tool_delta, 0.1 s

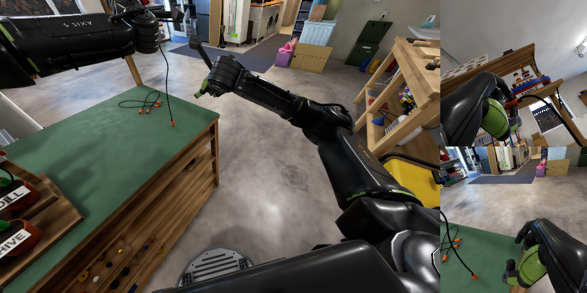R -69 273 520, -62 71 34, 48 0 88, 20, tips 17 22 107, 17 71 108, 6 43 74, -10 41 66, -22 39 59. L -282 6 569, -57 21 79, 16 98 -14, 0, tips 18 -36 106, 18 -57 107, 7 -45 63, -10 -43 56, -22 -42 51. Base. Camera 490, 0 74 67, 100 0 0

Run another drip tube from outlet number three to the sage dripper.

R506491522501500498499t500500500i500500500m500500499l500500500 L511449484506514503499t502487493i503513492m500500500r500500500l501501501 B500500500
